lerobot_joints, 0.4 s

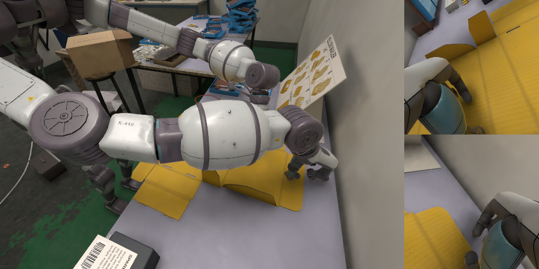R joints 99 10 -73 42 59 -53 9, 1007 -18 21, -4 -9 -100, 92 40 -7, 16, tips 24 32 133, 26 83 135, 9 54 93. L joints 87 29 -63 75 84 -69 -45, 814 64 18, -1 8 -100, -18 98 8, 31, tips 23 -22 152, 24 -89 147, 9 -56 78. Torso joints 429. Base. Camera 845 -413 533, -29 66 -70, 93 36 -5
{"right_j1.pos": 98.8, "right_j2.pos": 9.8, "right_j3.pos": -73.2, "right_j4.pos": 42.4, "right_j5.pos": 58.9, "right_j6.pos": -52.9, "right_j7.pos": 9.3, "right_grip.pos": 13, "right_thumb_x.pos": 24.2, "right_thumb_y.pos": 32.5, "right_thumb_z.pos": 133.0, "right_index_x.pos": 25.8, "right_index_y.pos": 83.3, "right_index_z.pos": 135.0, "right_middle_x.pos": 8.6, "right_middle_y.pos": 54.5, "right_middle_z.pos": 93.2, "left_j1.pos": 87.4, "left_j2.pos": 29.0, "left_j3.pos": -63.2, "left_j4.pos": 74.6, "left_j5.pos": 84.1, "left_j6.pos": -68.7, "left_j7.pos": -44.9, "left_grip.pos": 26, "left_thumb_x.pos": 22.9, "left_thumb_y.pos": -21.8, "left_thumb_z.pos": 151.6, "left_index_x.pos": 23.8, "left_index_y.pos": -89.4, "left_index_z.pos": 146.8, "left_middle_x.pos": 8.8, "left_middle_y.pos": -56.1, "left_middle_z.pos": 78.4, "t1.pos": 428.8, "forward.pos": 0.0, "left.pos": 0.0, "turn_left.pos": 0.0}

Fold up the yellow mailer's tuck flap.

{"right_j1.pos": 97.9, "right_j2.pos": 7.8, "right_j3.pos": -73.1, "right_j4.pos": 38.1, "right_j5.pos": 58.2, "right_j6.pos": -50.5, "right_j7.pos": 7.7, "right_grip.pos": 14, "right_thumb_x.pos": 24.5, "right_thumb_y.pos": 32.5, "right_thumb_z.pos": 132.8, "right_index_x.pos": 25.8, "right_index_y.pos": 83.5, "right_index_z.pos": 135.1, "right_middle_x.pos": 8.6, "right_middle_y.pos": 54.0, "right_middle_z.pos": 93.2, "left_j1.pos": 86.0, "left_j2.pos": 28.9, "left_j3.pos": -62.9, "left_j4.pos": 73.4, "left_j5.pos": 84.4, "left_j6.pos": -67.1, "left_j7.pos": -46.9, "left_grip.pos": 26, "left_thumb_x.pos": 22.2, "left_thumb_y.pos": -23.4, "left_thumb_z.pos": 152.0, "left_index_x.pos": 23.0, "left_index_y.pos": -92.1, "left_index_z.pos": 147.9, "left_middle_x.pos": 8.9, "left_middle_y.pos": -55.2, "left_middle_z.pos": 79.1, "t1.pos": 427.9, "forward.pos": 0.0, "left.pos": 0.0, "turn_left.pos": 0.0}
